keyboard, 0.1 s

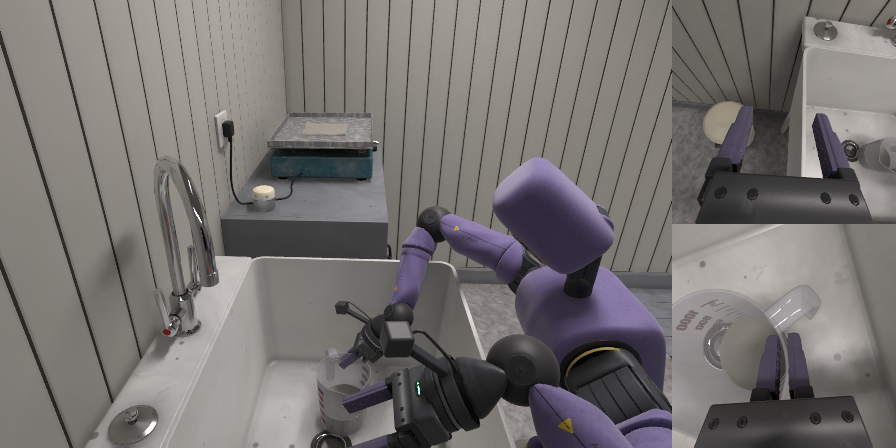R 18 728 786, -63 77 8, 21 7 97, 7. L 17 391 324, -87 50 6, 6 0 100, 55. Camera 853, 0 43 90, 100 1 0

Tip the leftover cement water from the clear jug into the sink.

R> x7
